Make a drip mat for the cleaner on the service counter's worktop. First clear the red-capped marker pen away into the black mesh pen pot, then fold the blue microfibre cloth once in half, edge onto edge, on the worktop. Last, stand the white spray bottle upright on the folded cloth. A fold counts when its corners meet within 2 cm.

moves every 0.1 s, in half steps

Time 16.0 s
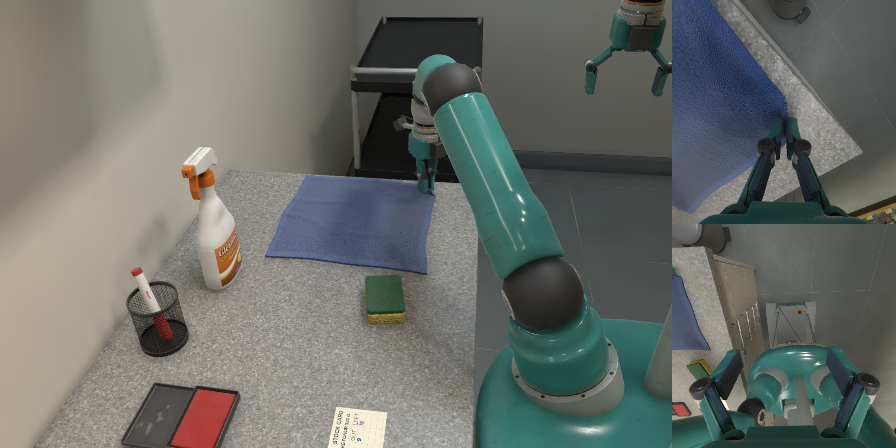C535 R617607493500600500598500480096e650574434 L540677538500600500584500554004e539593471

L495500497
hold
hold
L500498498500500500490
hold
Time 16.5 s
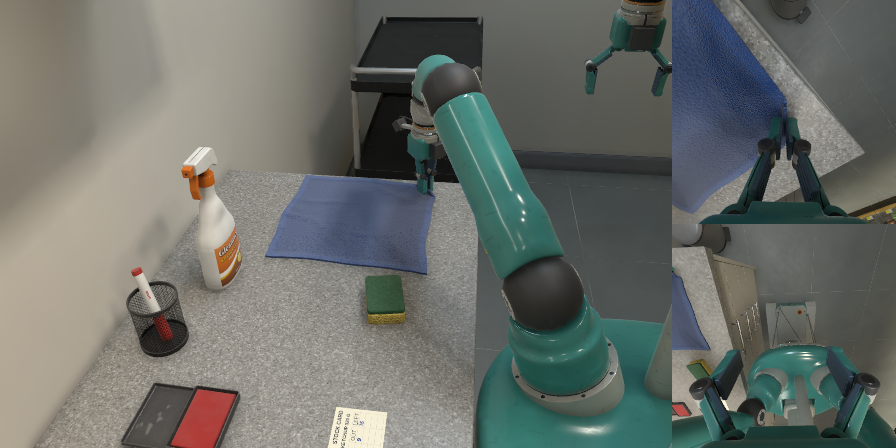C535 R617607493500600500598500480096e650574434 L540677538500600500584500554004e539593471

L497496496
L488486489
L475474481
L461458469
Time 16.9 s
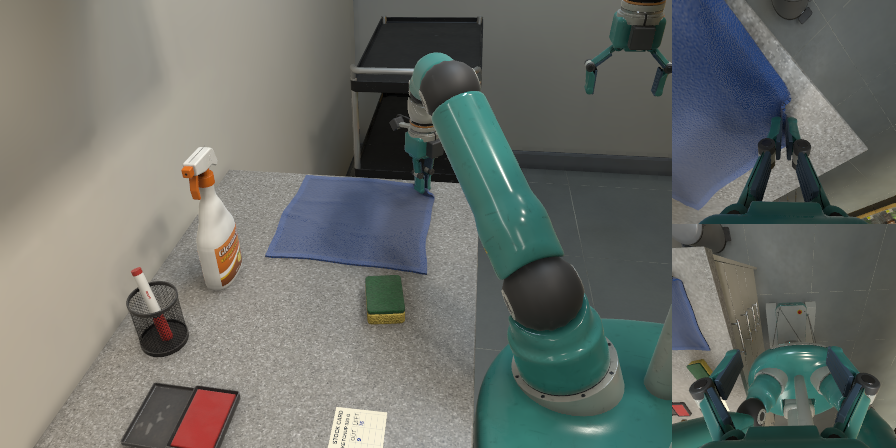C535 R617607493500600500598500480096e650574434 L537675536500600500584500554004e538591468

L450448457
L438448446
L431454439
L428466431
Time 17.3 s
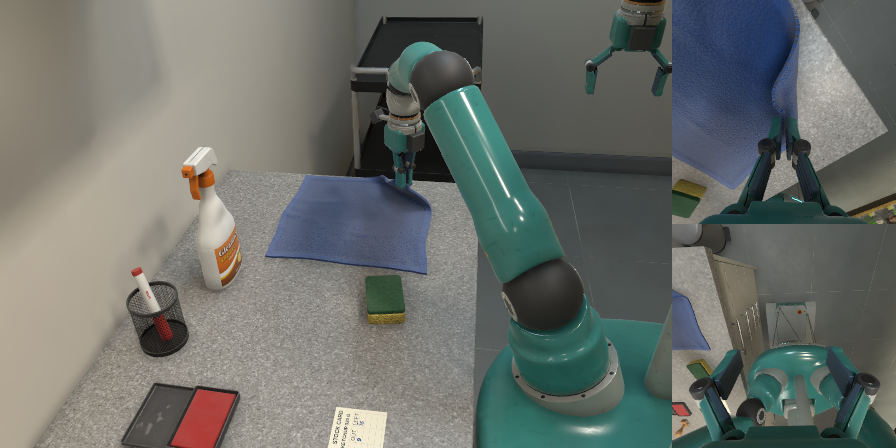C535 R617607493500600500598500480096e650574434 L525665525500600500584500554004e532583457

L427476427
L429482423498498500500
L432486419498494500500
L441492411500486500500
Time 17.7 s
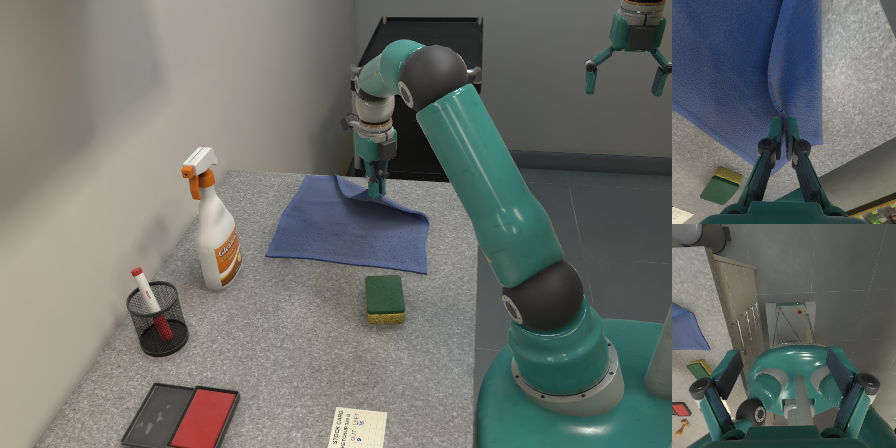C535 R617607493500600500598500480096e650574434 L509661509500600500583500555004e528577444

L453498408500478500500
L467502406498470500500
L479502408498464500500
L489500419500462500500
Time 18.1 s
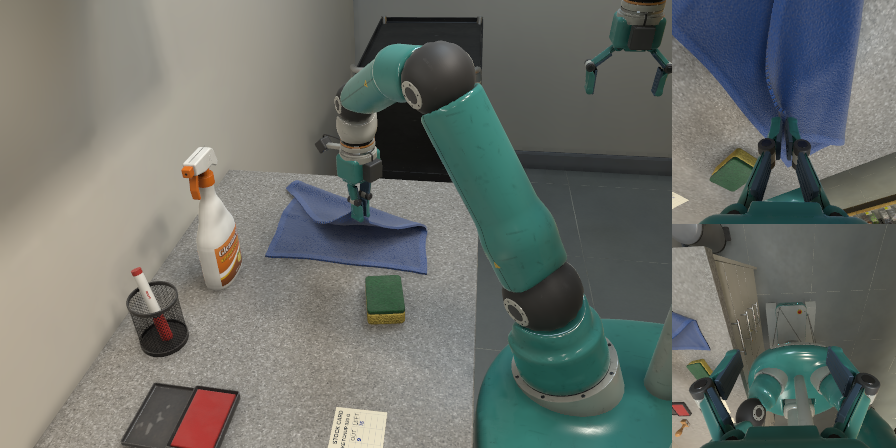C535 R617607493500600500598500480096e650574434 L502662489501600500570500571004e528571430

L495494436500462500500
L504486459498462500500
L511480476498462500500
L516476486498462500500
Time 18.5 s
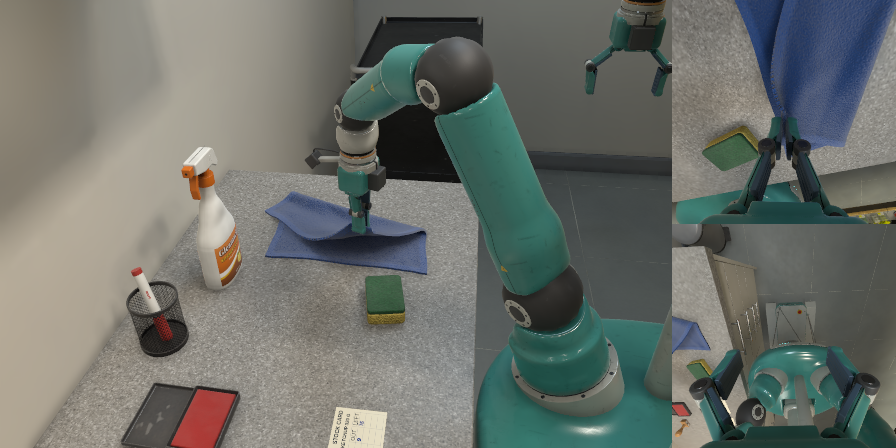C535 R617607493500600500598500480096e650574434 L502659479500600500548500588004e531567422

L516474488500462500500
L516472488500462500500
L516474488500462500500
L518476487500464500500
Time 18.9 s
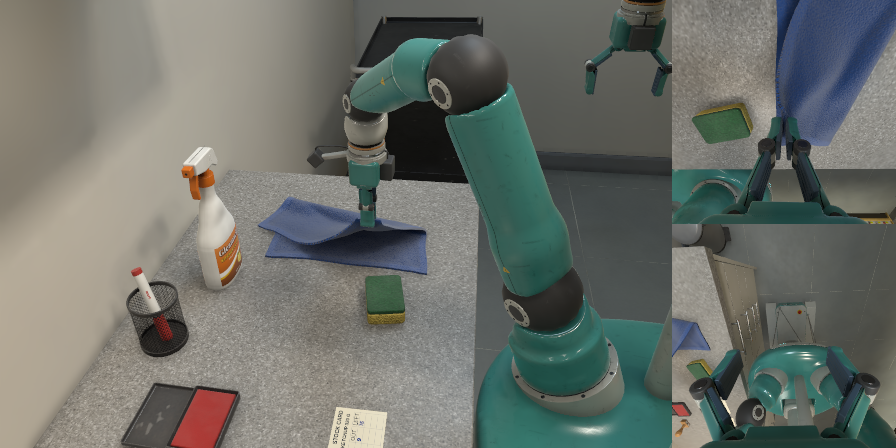C535 R617607493500600500598500480096e650574434 L506654476500600500521500598004e534565417

L521476491500462498500
L528476496500462498500
L535476501500462500500
L541478506500462500500
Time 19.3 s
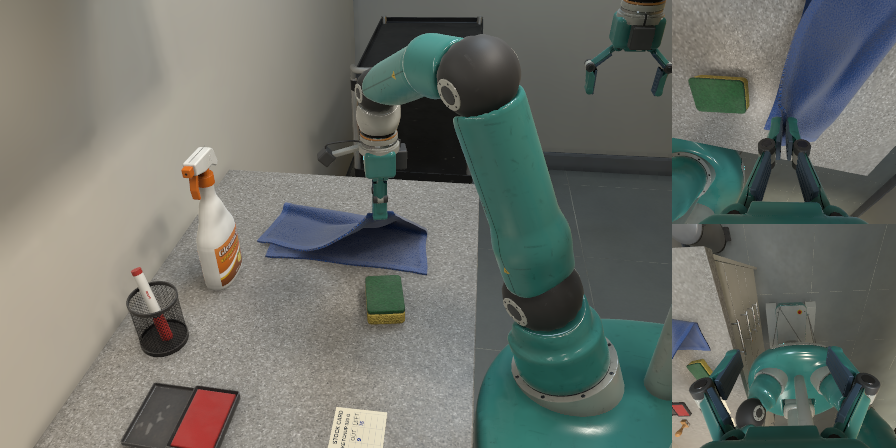C535 R617607493500600500598500480096e650574434 L512650475500600500494500600004e537564413

L545482506500462498500
L543490506500462498500
L538506501500464500500
L529542492500466500500
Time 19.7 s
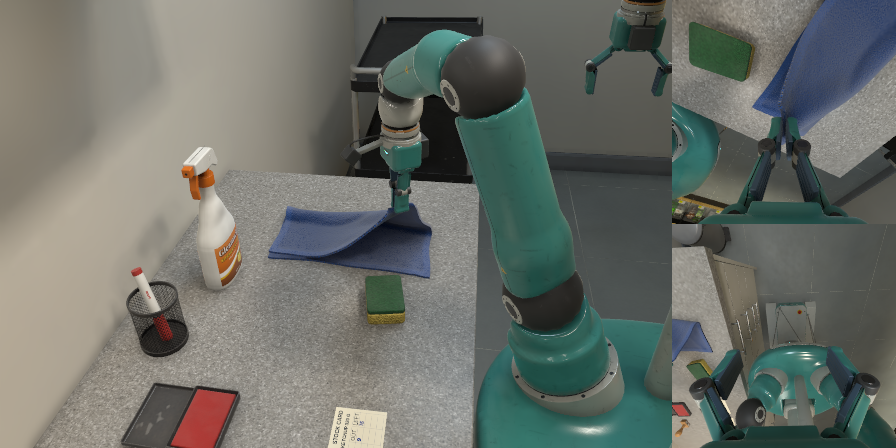C535 R617607493500600500598500480096e650574434 L521648476500600500467500594004e537564411

L522574485500468500500
L516582486500474500500
L514572488500482500500
L511554490502488500500
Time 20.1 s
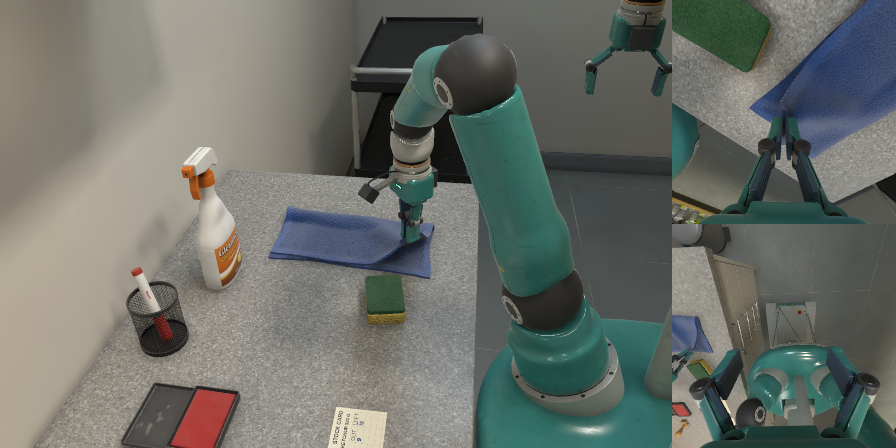C535 R617607493500600500598500480096e650574434 L525665474500600499450501587004e535565416

L507534493502492500500
L503516495500494500500
hold
hold
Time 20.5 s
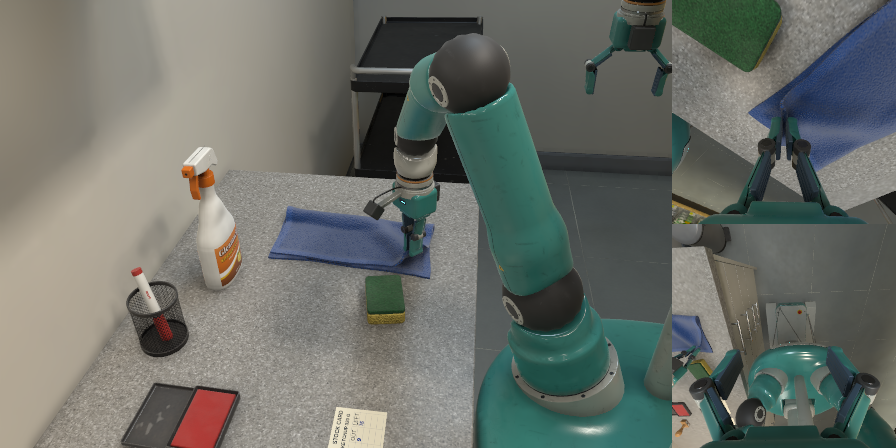C535 R617607493500600500598500480096e650574434 L526670473500600500446500584004e535565418

L505502493
L508508487
L510510484
L510510486500500500532
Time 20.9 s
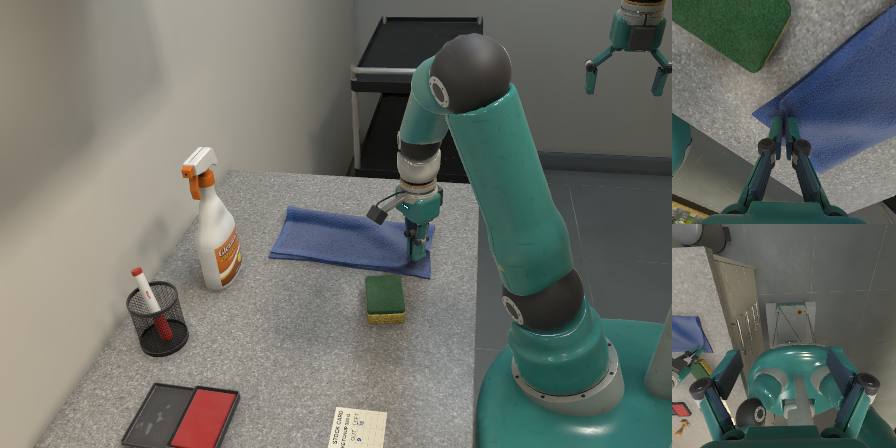C535 R617607493500600500598500480096e650574434 L527672471500600500447500585004e535565418

L507506491
hold
hold
hold
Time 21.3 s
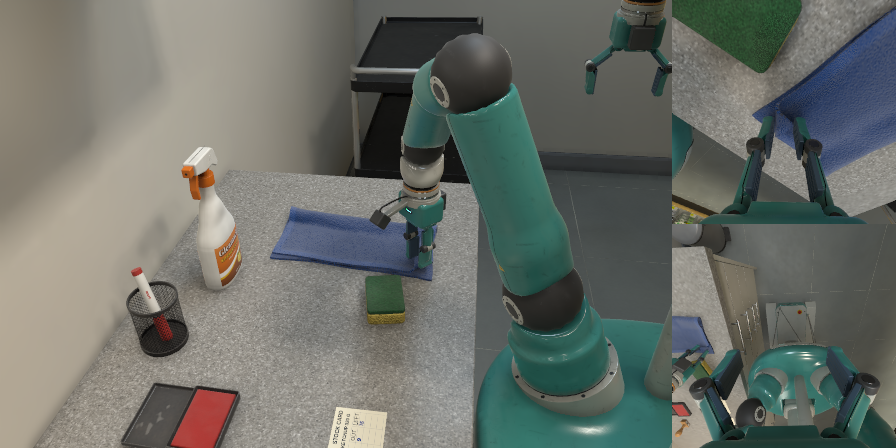C535 R617607493500600500598500480096e650574434 L528673470500600500447500585030e535565418

hold
L500496498
L503492494495500497500
L508488485491500493500
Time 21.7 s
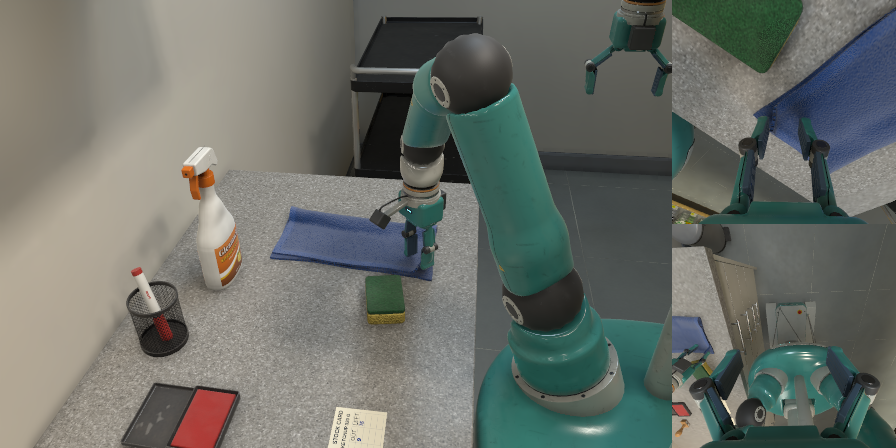C535 R617607493500600500598500480096e650574434 L529672469501600499447502585036e535565417

L517492473484500490500
L523500462480500489500
L526506458478500487500
L528506456478500485500
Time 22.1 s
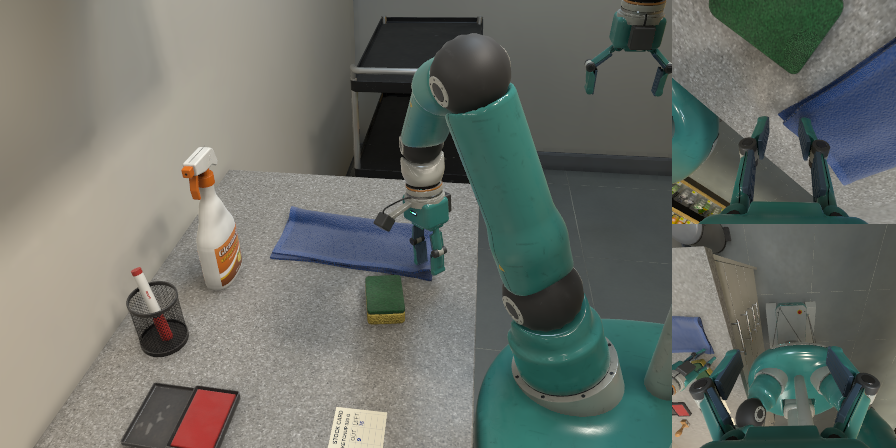C535 R617607493500600500598500480096e650574434 L533672462509599486447517583036e535565419

L526498456480500487500
L525484460483500490500
L518458471489500493500
L510440483
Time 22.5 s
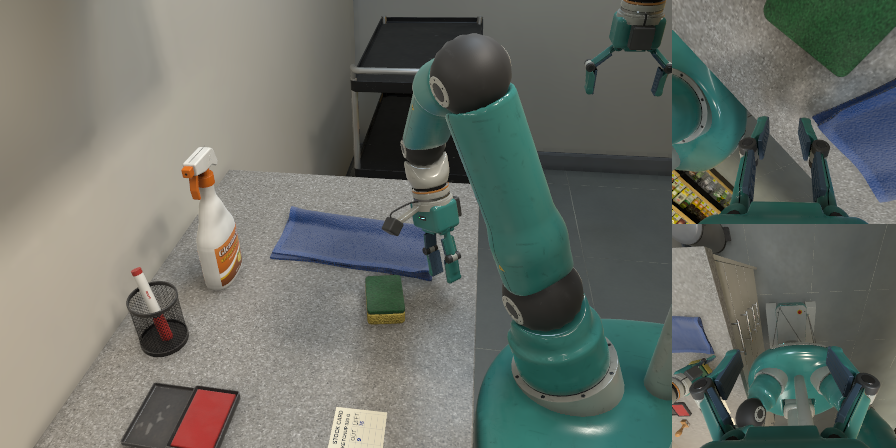C535 R617607493500600500598500480096e650574434 L538669454516595474449531580036e535565416

L505442491
L503458494500500500500
L502476498
hold
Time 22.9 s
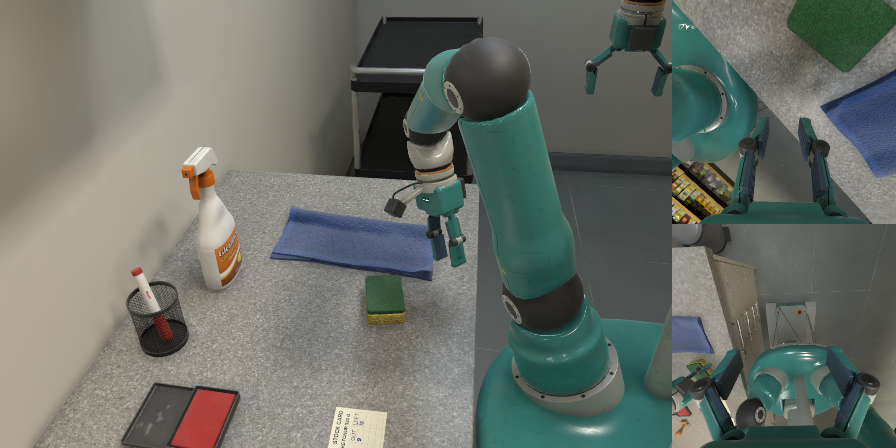C535 R617607493500600500598500480096e650574434 L539660453516595474449531580036e538564409

hold
hold
L486494502501504504500
L472488504501508510500
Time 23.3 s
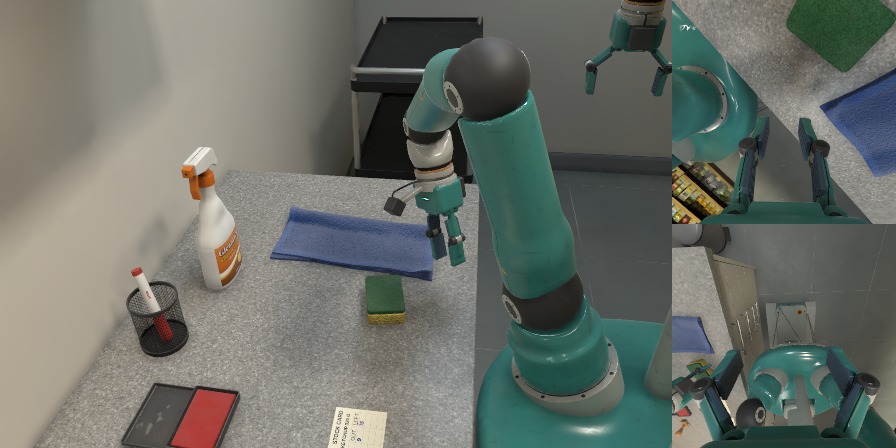C535 R617607493500600500598500480096e650574434 L538659453515595474450530581036e538564409

L456482506500512518500
L445476508501516524500
L433470511502520528500
L425468512502522530503
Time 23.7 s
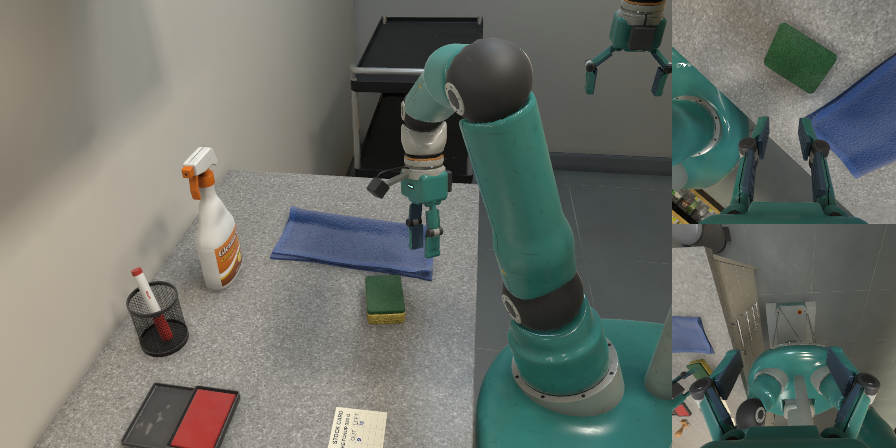C535 R617607493500600500598500480096e650574434 L526655455497596474455522587036e538564408

L423468513502522532500
L423466511502522532500
L423466511502522532500
L423466513502522532500
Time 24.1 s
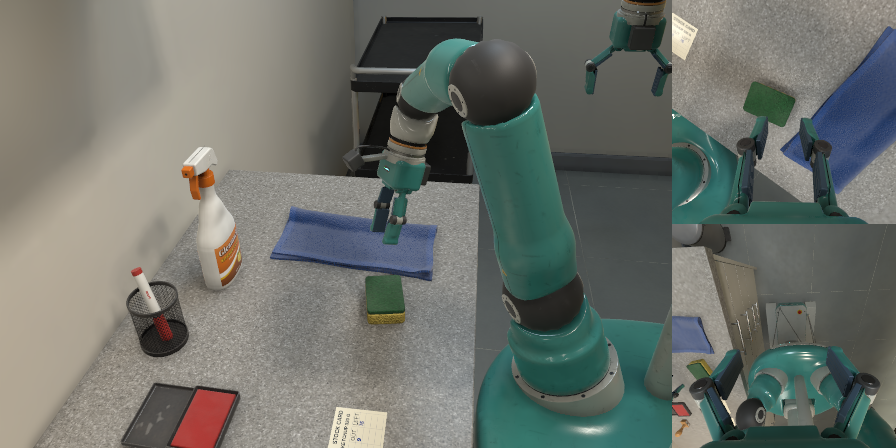C535 R617607493500600500598500480096e650574434 L510648458471593478466511593039e539563406

L423468513502522532500
L423466513503524534500
L423466513503524534500
L423466513502522532503
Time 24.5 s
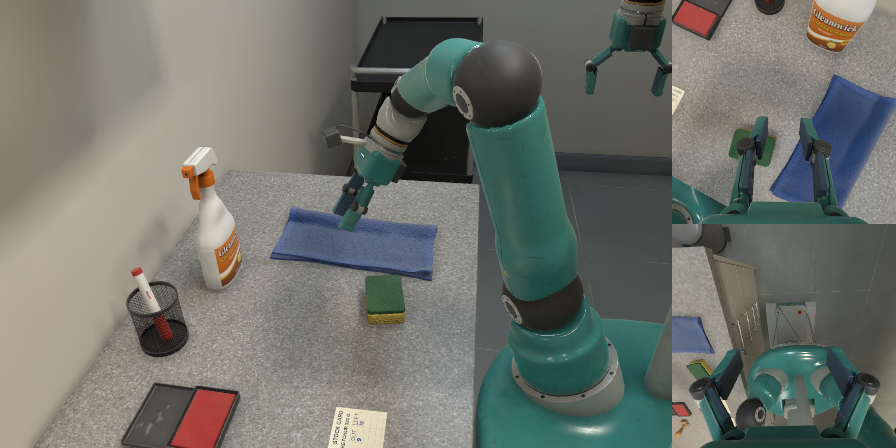C535 R617607493500600500598500480096e650574434 L493641461447584487481503598039e540563404

L423466513502522532500
L423466515502524532500
L425466512502524532500
L425466512503522534500
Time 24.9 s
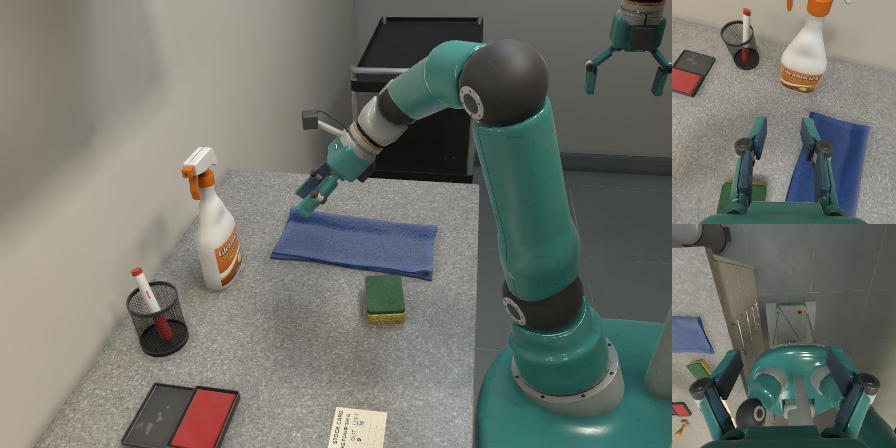C535 R617607493500600500598500480096e650574434 L476634464428569498497499600042e541563404

L425466512503522534500
L425466514502524532500
L431468514502522530500
L441472510504518526500
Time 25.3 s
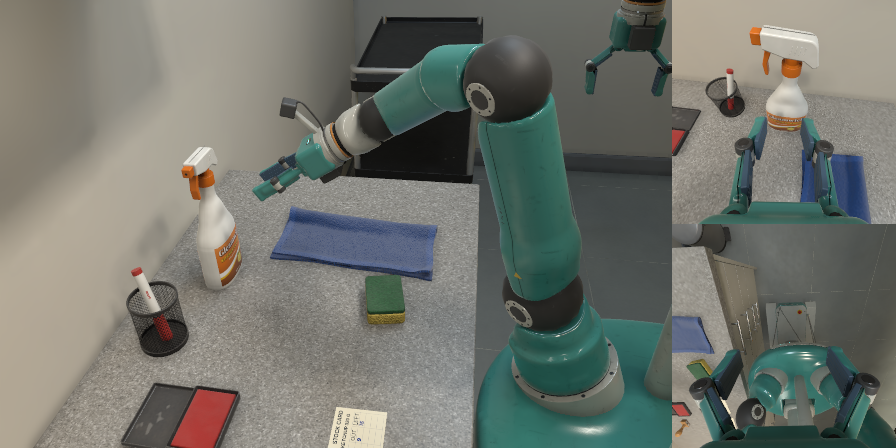C535 R617607493500600500598500480096e650574434 L460627467414550512514499599042e542562406

L455478508503514520500
L468486504502510514500
L484492502501506506500
hold
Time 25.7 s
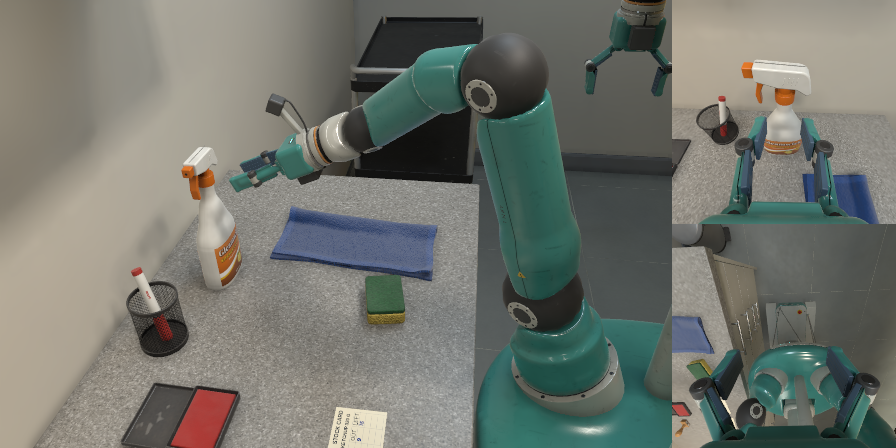C535 R617607493500600500598500480096e650574434 L453624468411541519521500598042e542562408

hold
hold
L486504502
L473512506
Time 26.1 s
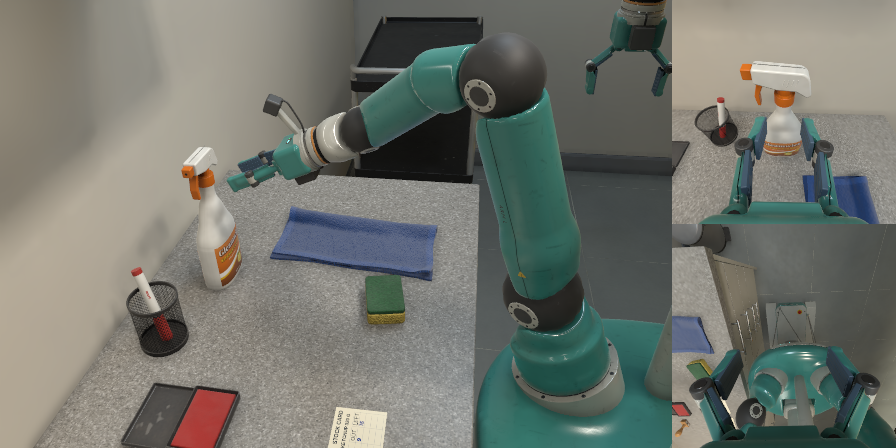C535 R617607493500600500598500480096e650574434 L451625468411541520522500598042e542562408

L455522508
L443526512500500502500
L441526512
L447522511
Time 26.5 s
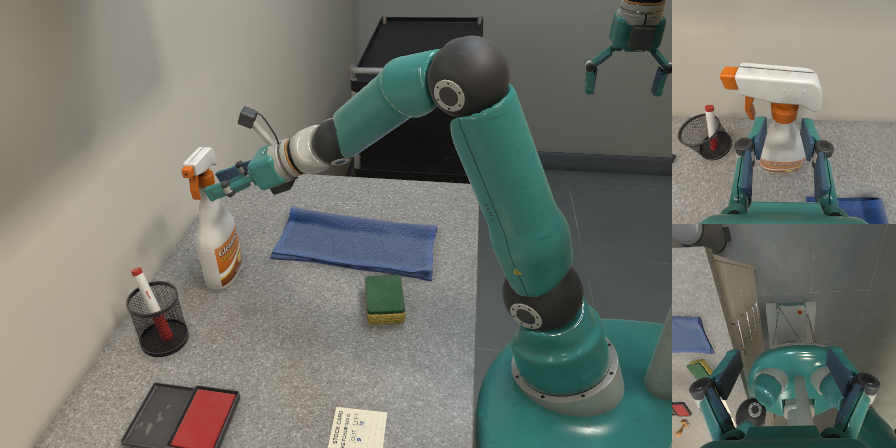C535 R617607493500600500598500480096e650574434 L440631471411541520522500598042e534565416

L459516508
L471512506
L484506502
hold
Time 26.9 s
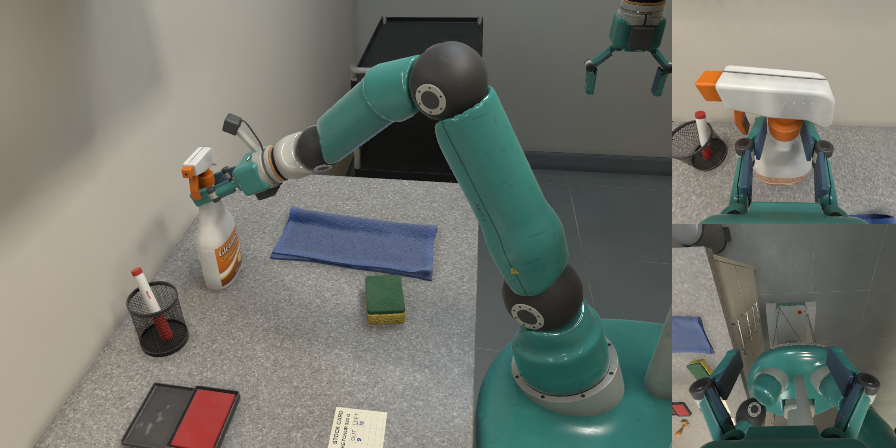C535 R617607493500600500598500480096e650574434 L434633472411541520521500598042e529568420

hold
L502496498500500500460
L500496500500500500460
L500498500500500500460
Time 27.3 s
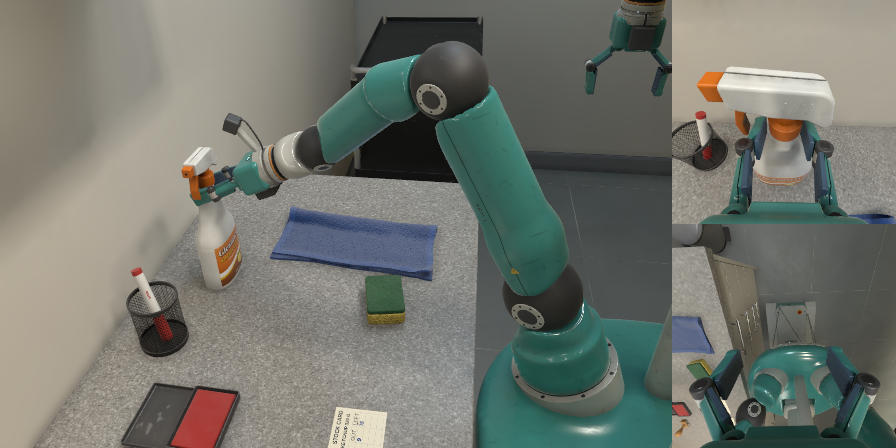C535 R617607493500600500598500480096e650574434 L434633472411541520521500598040e529568420

hold
L500498498500500500463
hold
hold
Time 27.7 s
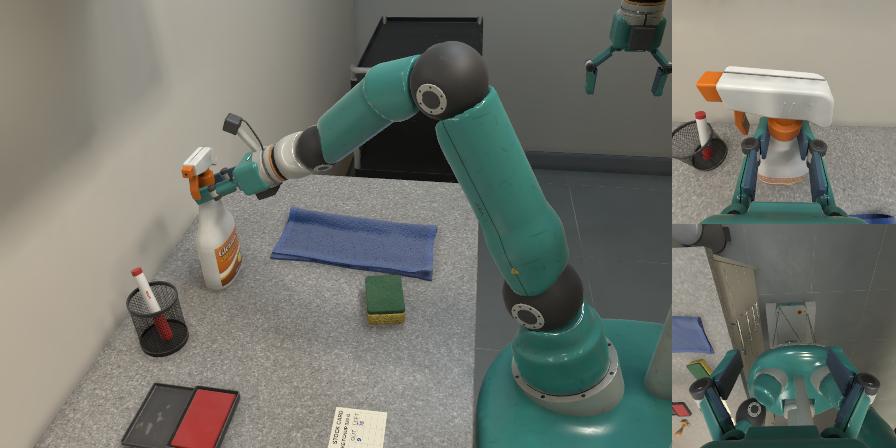C535 R617607493500600500598500480096e650574434 L434633472411540520522500598031e529568420

hold
hold
hold
L500480500
L504462501
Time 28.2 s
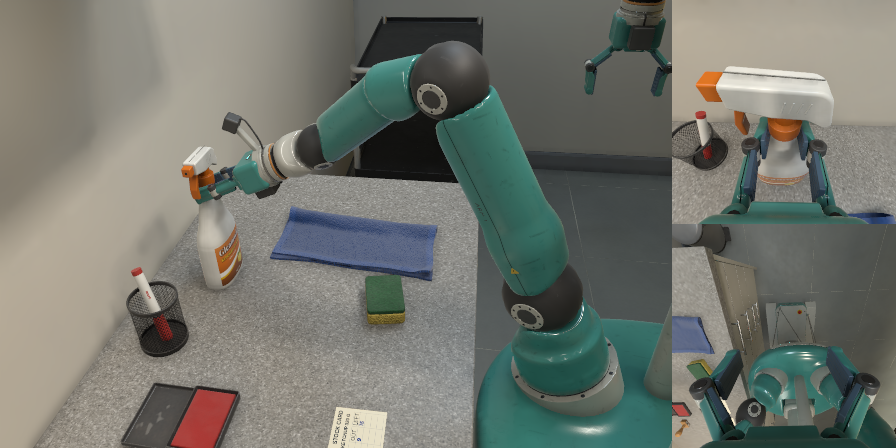C535 R617607493500600500598500480096e650574434 L434632472411541519521500598031e529568420

L525442507
L556438510
L583458519
L599480527
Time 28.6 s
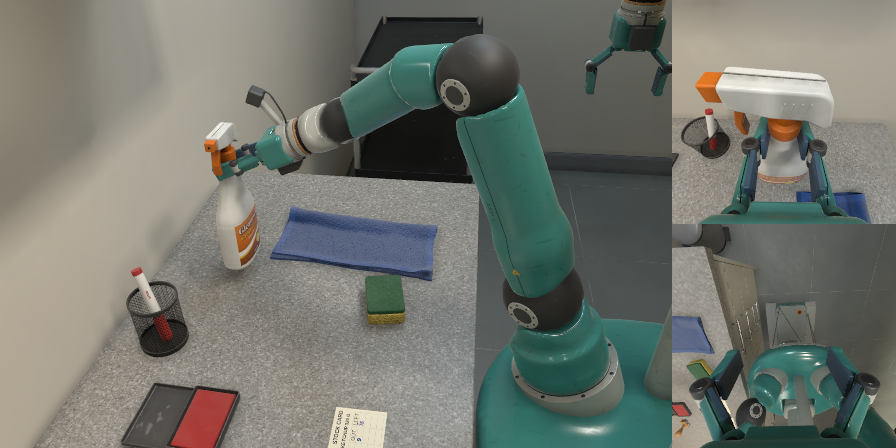C535 R617607493500600500598500480096e650574434 L447623475411541519521500598031e536564414

L607494530
L607494528
L607494528
L607494528
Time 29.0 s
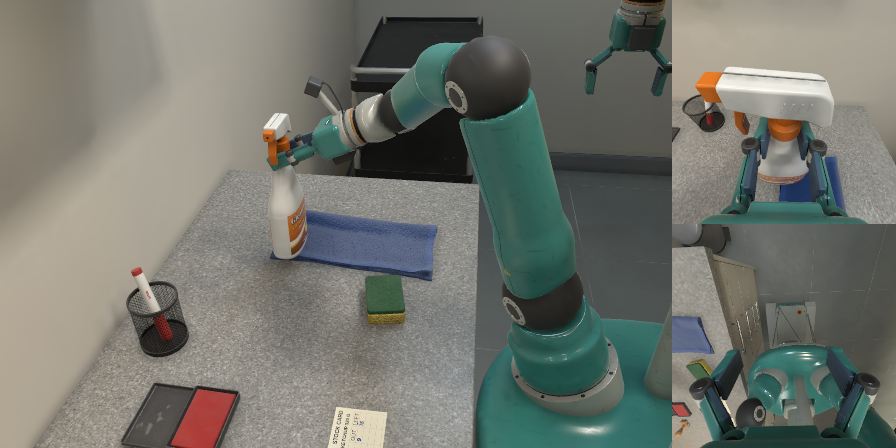C535 R617607493500600500598500480096e650574434 L471623482411541519521500598031e538563410

L607496528
L607496528
L601494526
L588496524
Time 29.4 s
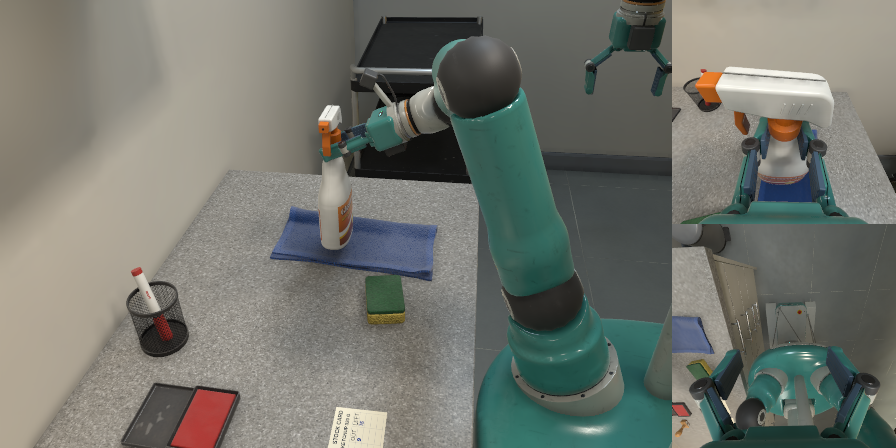C535 R617607493500600500598500480096e650574434 L493623487411541519521500598031e536564412

L561504518
L536512511
L515508504
hold
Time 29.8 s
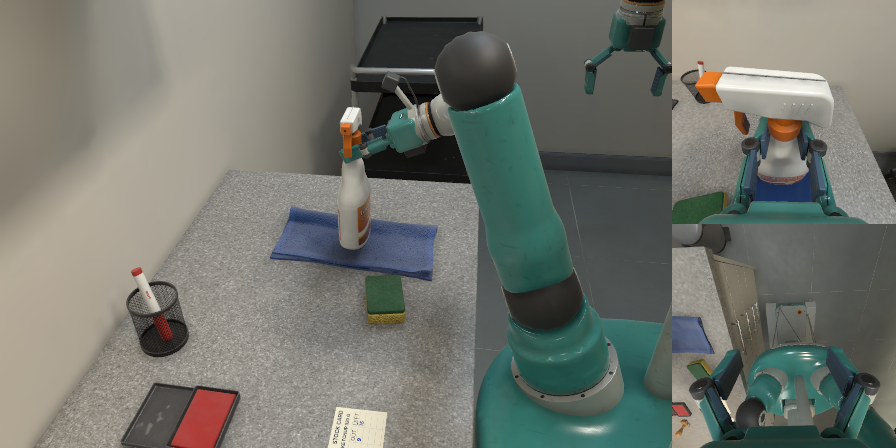C535 R617607493500600500598500480096e650574434 L499626490411541519521500598031e536565418

L502494498
hold
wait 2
L502506500
L502518498
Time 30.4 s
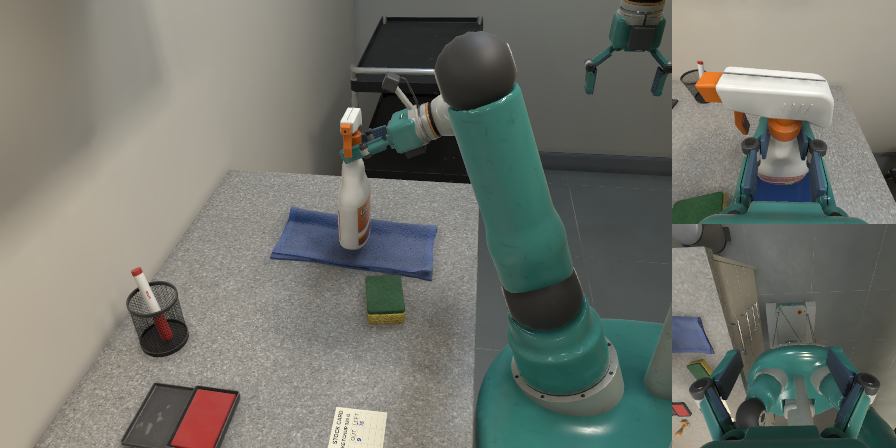C535 R617607493500600500598500480096e650574434 L499627490411541520522500598031e536565419

L502520498
L500516498500500500510
L500508498
hold
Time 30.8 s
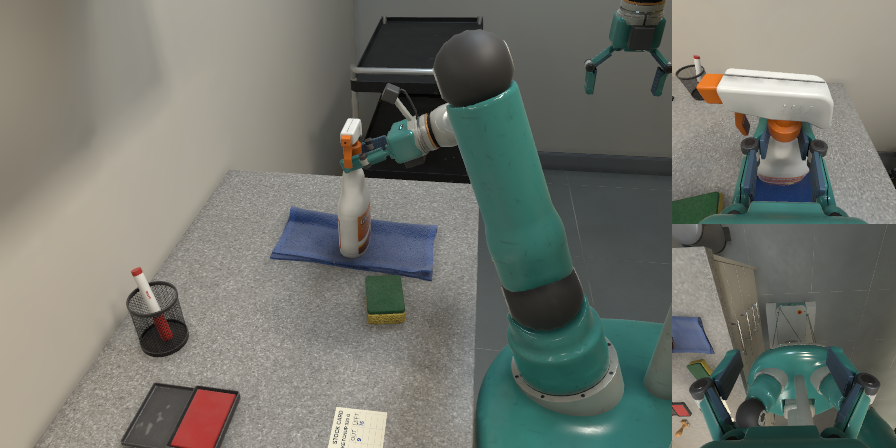C535 R617607493500600500598500480096e650574434 L499631490411540520522500598035e536565421

hold
hold
hold
hold
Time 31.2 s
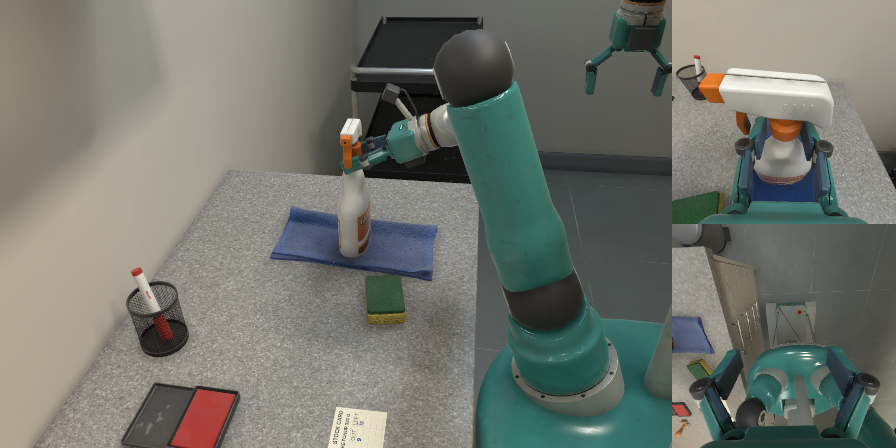C535 R617607493500600500598500480096e650574434 L499631490411540520522500598041e536565421

hold
hold
L516498496
L533498491
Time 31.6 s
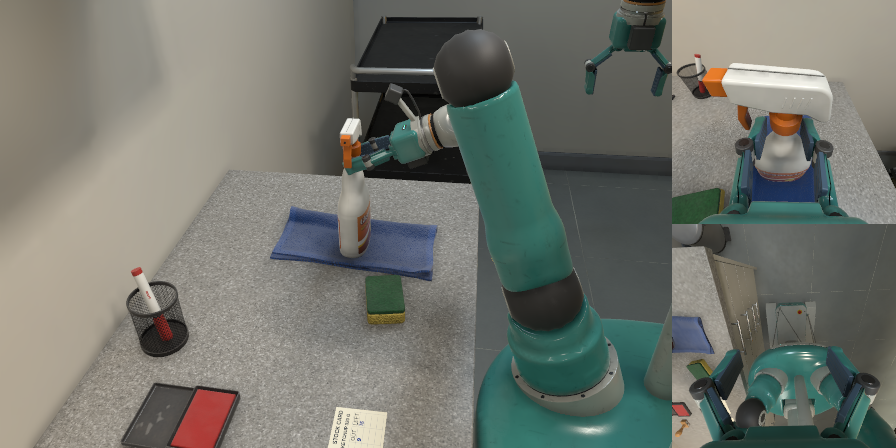C535 R617607493500600500598500480096e650574434 L501631489411541520522500598041e536565421

L551496487
L563490485500500500511
L565476485
L559462486500500500516
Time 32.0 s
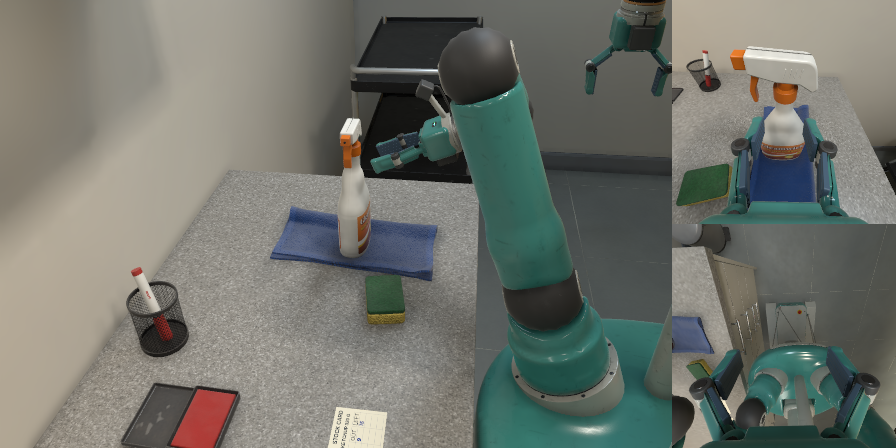C535 R617607493500600500598500480096e650574434 L515628486411540520522500598053e538565421

L545462490
L529470492
L514482496
hold
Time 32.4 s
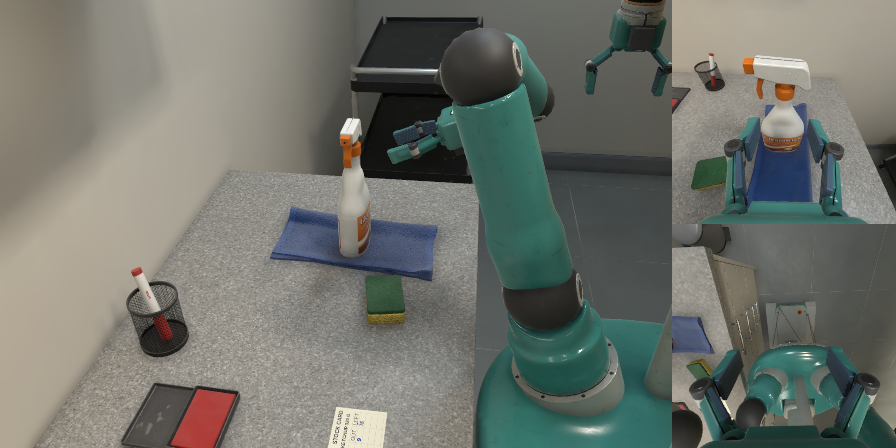C535 R617607493500600500598500480096e650574434 L520623485411541520522500598057e538564420

hold
hold
hold
hold
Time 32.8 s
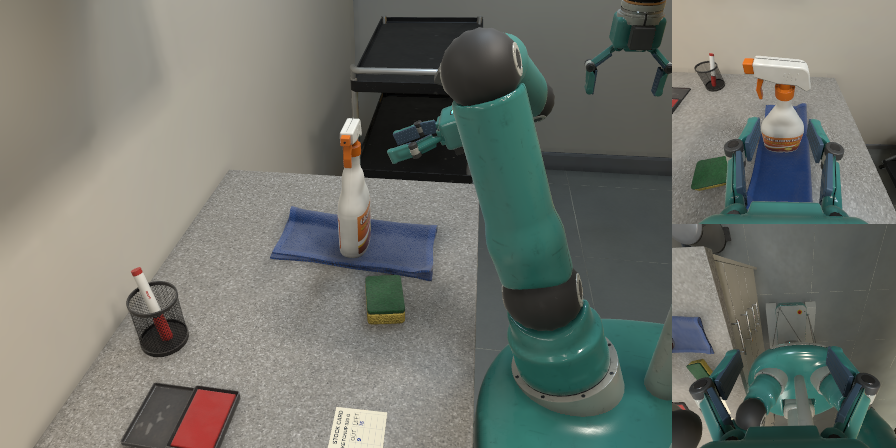C535 R617607493500600500598500480096e650574434 L520623485411540520522500598057e538564420

hold
hold
hold
hold
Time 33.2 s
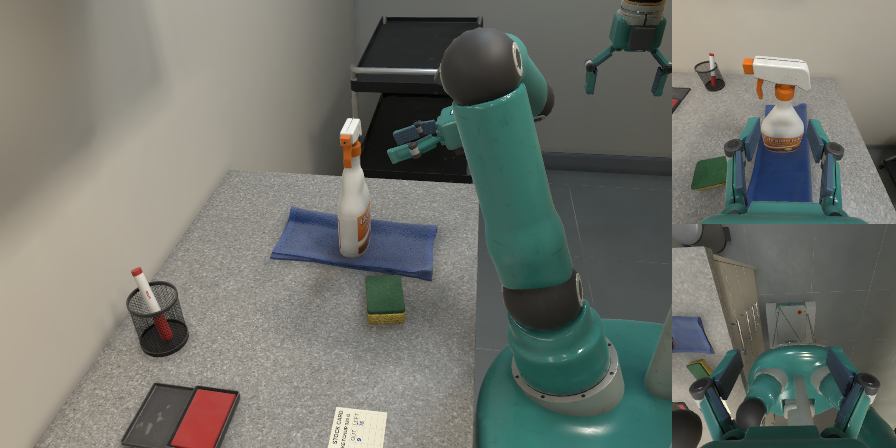C535 R617607493500600500598500480096e650574434 L520623485411540520522500598057e538564420

done
